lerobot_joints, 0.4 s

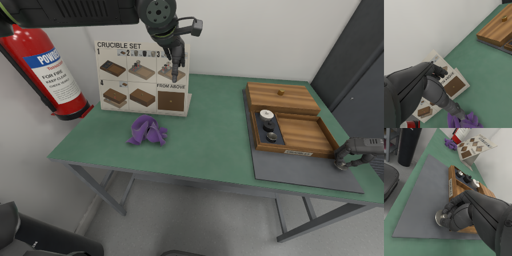R joints 99 79 -110 82 129 -66 -75, 473 -436 38, 0 0 -100, 41 91 0, 6, tips 13 28 104, 19 48 105, 5 45 105, -8 34 52, -18 33 47. L joints 135 33 -116 98 94 -67 63, 557 116 270, 0 0 -100, -100 0 0, 81, tips 13 10 103, 18 -89 104, 3 -90 105, -11 -90 102, -24 -88 86. Torso joints 604. Base. Camera 134 11 476, 69 11 -72, 15 -99 0
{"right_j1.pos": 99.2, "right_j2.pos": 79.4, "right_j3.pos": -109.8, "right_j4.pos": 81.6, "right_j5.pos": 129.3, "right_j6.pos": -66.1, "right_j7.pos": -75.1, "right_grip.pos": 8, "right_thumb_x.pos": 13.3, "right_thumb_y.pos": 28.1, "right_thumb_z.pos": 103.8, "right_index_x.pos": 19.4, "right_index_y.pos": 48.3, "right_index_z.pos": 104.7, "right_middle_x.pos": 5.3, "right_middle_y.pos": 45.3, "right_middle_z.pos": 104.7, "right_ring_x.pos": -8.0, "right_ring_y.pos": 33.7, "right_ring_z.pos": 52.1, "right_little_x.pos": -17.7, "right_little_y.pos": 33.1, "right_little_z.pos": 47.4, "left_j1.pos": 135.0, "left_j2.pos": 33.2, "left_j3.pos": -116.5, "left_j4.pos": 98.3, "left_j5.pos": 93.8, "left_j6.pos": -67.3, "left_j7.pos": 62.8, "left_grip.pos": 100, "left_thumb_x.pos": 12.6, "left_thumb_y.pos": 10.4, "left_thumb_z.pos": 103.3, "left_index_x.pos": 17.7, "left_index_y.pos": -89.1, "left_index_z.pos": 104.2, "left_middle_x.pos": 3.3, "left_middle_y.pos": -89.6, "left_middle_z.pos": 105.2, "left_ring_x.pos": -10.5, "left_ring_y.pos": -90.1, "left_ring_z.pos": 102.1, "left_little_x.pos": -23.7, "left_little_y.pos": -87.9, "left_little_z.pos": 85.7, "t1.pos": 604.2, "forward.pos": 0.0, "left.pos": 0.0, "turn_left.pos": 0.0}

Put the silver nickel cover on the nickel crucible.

{"right_j1.pos": 104.7, "right_j2.pos": 78.5, "right_j3.pos": -104.8, "right_j4.pos": 85.4, "right_j5.pos": 125.6, "right_j6.pos": -71.6, "right_j7.pos": -64.2, "right_grip.pos": 0, "right_thumb_x.pos": 13.4, "right_thumb_y.pos": 36.0, "right_thumb_z.pos": 102.0, "right_index_x.pos": 18.5, "right_index_y.pos": 44.3, "right_index_z.pos": 103.7, "right_middle_x.pos": 5.2, "right_middle_y.pos": 41.4, "right_middle_z.pos": 102.8, "right_ring_x.pos": -8.0, "right_ring_y.pos": 33.7, "right_ring_z.pos": 49.3, "right_little_x.pos": -17.3, "right_little_y.pos": 33.1, "right_little_z.pos": 44.6, "left_j1.pos": 134.9, "left_j2.pos": 33.2, "left_j3.pos": -116.5, "left_j4.pos": 98.2, "left_j5.pos": 93.8, "left_j6.pos": -67.3, "left_j7.pos": 62.7, "left_grip.pos": 100, "left_thumb_x.pos": 12.6, "left_thumb_y.pos": 10.4, "left_thumb_z.pos": 103.3, "left_index_x.pos": 17.7, "left_index_y.pos": -89.1, "left_index_z.pos": 104.2, "left_middle_x.pos": 3.3, "left_middle_y.pos": -89.6, "left_middle_z.pos": 105.2, "left_ring_x.pos": -10.5, "left_ring_y.pos": -90.1, "left_ring_z.pos": 102.1, "left_little_x.pos": -23.7, "left_little_y.pos": -87.9, "left_little_z.pos": 85.7, "t1.pos": 604.3, "forward.pos": 0.0, "left.pos": -0.2, "turn_left.pos": 0.0}
